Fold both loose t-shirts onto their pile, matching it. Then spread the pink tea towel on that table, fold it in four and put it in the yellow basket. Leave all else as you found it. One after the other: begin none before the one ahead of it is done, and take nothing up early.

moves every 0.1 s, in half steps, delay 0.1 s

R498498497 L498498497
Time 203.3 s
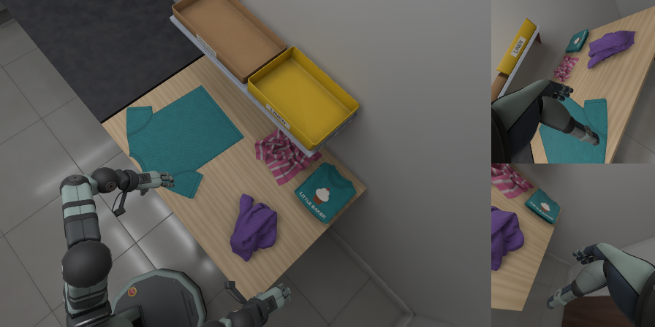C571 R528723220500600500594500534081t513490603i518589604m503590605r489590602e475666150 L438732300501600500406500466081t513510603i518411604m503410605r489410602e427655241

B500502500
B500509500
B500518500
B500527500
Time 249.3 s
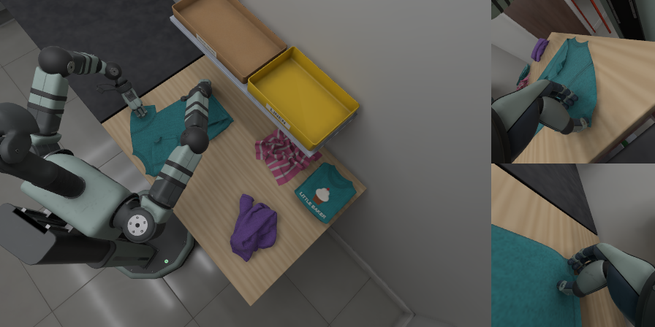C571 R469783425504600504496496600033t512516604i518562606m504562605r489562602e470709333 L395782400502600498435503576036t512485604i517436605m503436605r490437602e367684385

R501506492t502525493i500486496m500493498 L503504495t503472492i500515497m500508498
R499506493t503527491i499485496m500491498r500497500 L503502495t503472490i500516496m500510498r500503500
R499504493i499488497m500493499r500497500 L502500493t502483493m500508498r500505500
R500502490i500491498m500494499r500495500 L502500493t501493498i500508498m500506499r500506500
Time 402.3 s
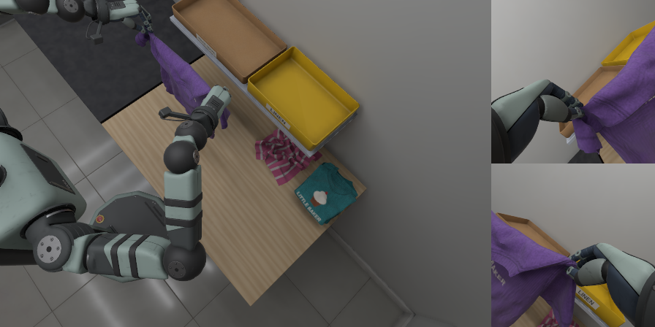C571 R489669348500586550556458572000t516544600i523549606m504547604r490543602e475663244 L437669406545589507423543452000t512468606i518457606m504458606r490461602e326636390

R514506514502500499500 L514508514502500499500
R523512523503500498500 L523518523503500498500
R531518529505500496500 L528526529502500496500
R532524534505500496500 L532530534503500495500
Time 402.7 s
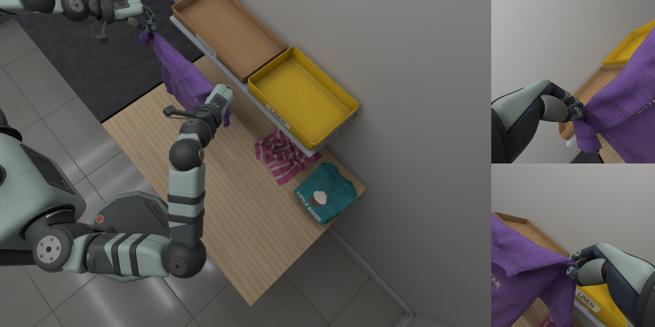C571 R494671353501585552555456571000t516544600i523549606m504547604r490543602e475665247 L441673411546588508424544452000t512468606i518457606m504458606r490461602e330638392

R532528534505500496500 L532534534503500495500
R529530530506500495500 L529538530503500495500
R527532527506500495500 L525540529503498495500
R525536521505500496500 L523544523503500495500
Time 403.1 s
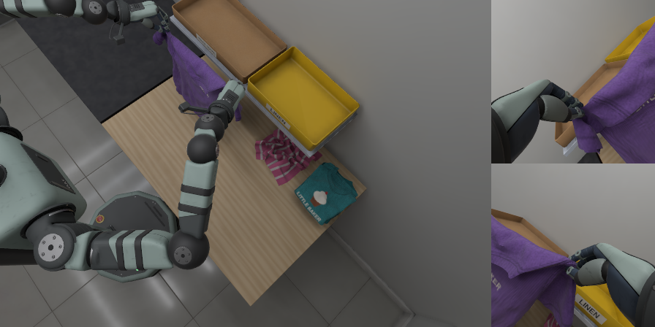C571 R502678360504583555553451569000t516544600i523549606m504547604r490543602e476669250 L448681419549586511426548453000t512468606i518457606m504458606r490461602e336643394

R523540520505500496500e504532518 L523548520503500495500
R519544518505500496500e503536513 L519552518503500495500
R518548516e502532516 L518556516502500496500
R512550511 L512556511
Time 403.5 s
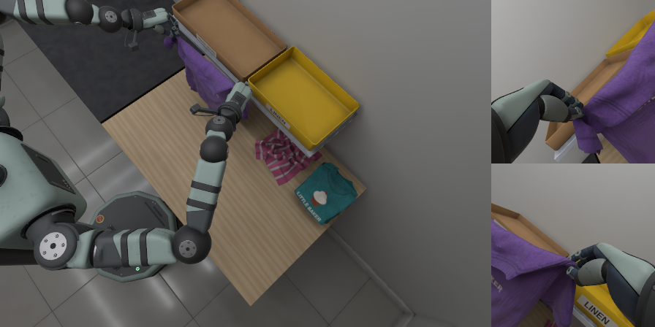C571 R507688364506582557552449568000t516544600i523549606m504547604r490543602e477675253 L454692423552584512427552455000t512468606i518457606m504458606r490461602e341649397

R501550502 L502554503
R484544487500500503500 L486546488497500502500
R469544471495500507500 L473544476495500507500
R463540466492500506500 L468538469495500509500
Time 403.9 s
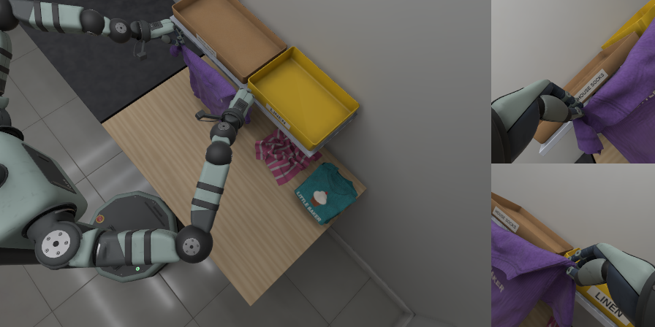C571 R505699363504583556553451569000t516544600i523549606m504547604r490543602e477680250 L452704422550586511426549453000t512468606i518457606m504458606r490461602e341653399

R464540467492500506500 L468538472495500509500
R465542469491500507500 L469538474495500509500e491512507
R466542471491500507500e498514481 L469538474495500509500
R466540471492500506500 L468538472495500509500
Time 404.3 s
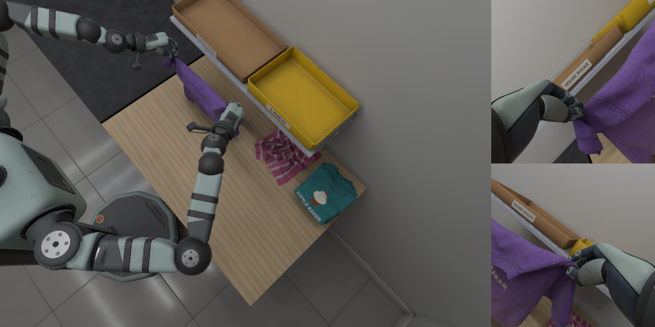C571 R498707356500586551556457571000t516544600i523549606m504547604r490543602e476682244 L446711416545589508424543452000t512468606i518457606m504458606r490461602e338655400

R465540469492500506500 L466538471495500509500
R465540469492500506500 L468534469495500509500
R465538469492500506500 L468532469495500509500
R465540469491500505500 L466534471495500509500
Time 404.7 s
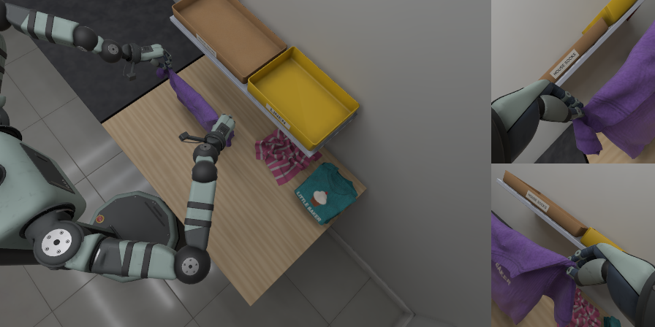C571 R490717349496589545558465574000t516544600i523549606m504547604r490543602e476684239 L438721409538593503421534450000t512468606i518457606m504458606r490461602e336656400

R469538471492500506500 L469532474495500507500
R479522481 L479520483
R492506493497500502500 L492506493500502503500
L499500498
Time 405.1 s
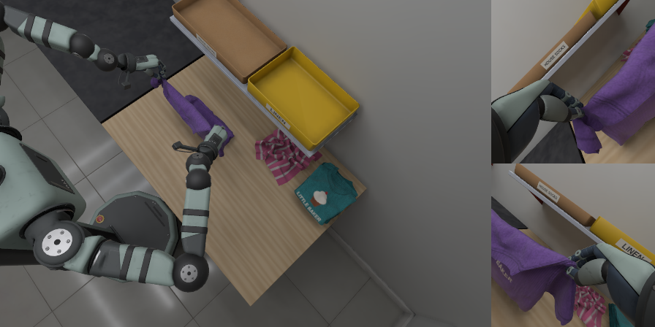C571 R486723345493591542559470575000t516544600i523549606m504547604r490543602e475684236 L434726406535594501419530449000t512468606i518457606m504458606r490461602e334656401

L500498500500500500500
hold
hold
hold
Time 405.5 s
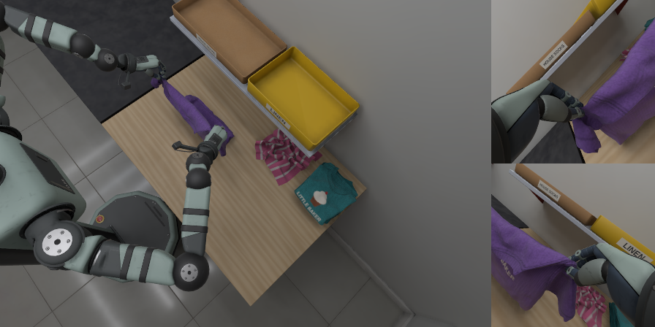C571 R486723345493591541559470575000t516544600i523549606m504547604r490543602e475684237 L434726406534594501419530449000t512468606i518457606m504458606r490461602e334656401

R498496497
R499496496 L500498497
R499498496502500499500
hold
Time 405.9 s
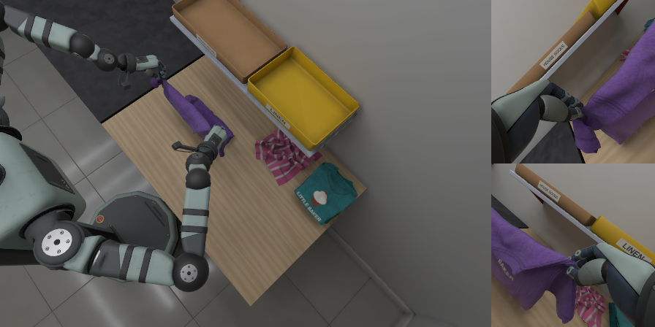C571 R486723345493591541559470575000t516544600i523549606m504547604r490543602e475684236 L435725406535594501419530449000t512468606i518457606m504458606r490461602e335656401

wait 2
R497498500
hold
R492506493498500501500 L492506493498500501500
R481524479495500504500 L481520479497500505500
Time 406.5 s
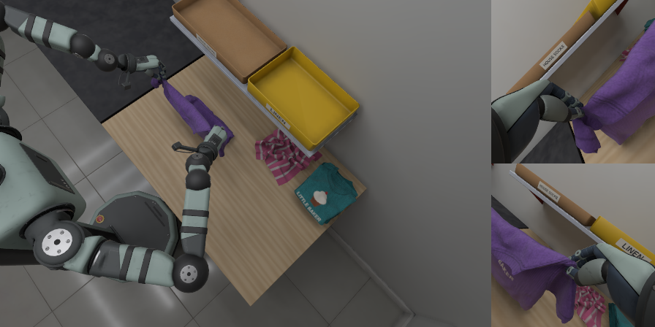C571 R486723345493591542559470575000t516544600i523549606m504547604r490543602e475684236 L435726405534594501419530449000t512468606i518457606m504458606r490461602e335656401

R469538468492500506500 L471532470496500508500
R465540466492500506500e494514487 L467536468496500508500
R467540468492500506500e494520487 L468536472496500508500
R466540471492500506500e496514488 L468538472495500509500
